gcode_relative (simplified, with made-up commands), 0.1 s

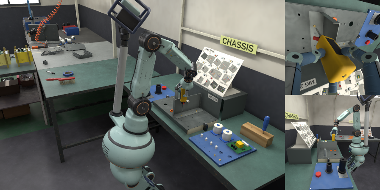R 363 90 230, 19 45 -87, 34 81 49, 40, tips 0 -25 145, 25 15 146, -25 16 145. Base. Camera -565 -1111 961, 40 80 -45, 90 -45 0

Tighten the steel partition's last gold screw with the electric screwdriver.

G91 G1 X10.3 Y-0.7 Z10.0 A0.0 B0.0 C-0.7 S24.7
